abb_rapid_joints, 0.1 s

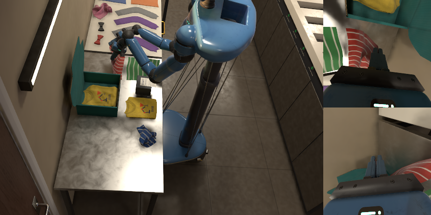R joints 12 7 90 48 -57 -148, 638 -196 136, 73 48 -48, -40 -27 -87, 6. L joints -33 21 99 -19 -101 -50, 558 -8 193, 42 11 -90, 88 22 43, 2. Torso joints 732. Base. Camera 52 1448 1653, 4 -62 -79, -96 -23 13
T_ROB_R: MoveAbsJ [12.5,7.5,89.7,48.3,-56.8,-148.3], vmax, fine, tool0;
T_ROB_R: g_MoveTo 6.1;
T_ROB_L: MoveAbsJ [-32.9,20.8,98.7,-19.0,-101.2,-49.6], vmax, fine, tool0;
T_ROB_L: g_MoveTo 1.8;
Set_torso [732.4];
Set_base [0.0,0.0,0.0];

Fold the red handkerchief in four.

T_ROB_R: MoveAbsJ [11.7,9.0,86.5,48.0,-55.1,-148.3], vmax, fine, tool0;
T_ROB_R: g_MoveTo 3.4;
T_ROB_L: MoveAbsJ [-31.2,21.5,95.6,-17.6,-98.3,-50.4], vmax, fine, tool0;
T_ROB_L: g_MoveTo 0.0;
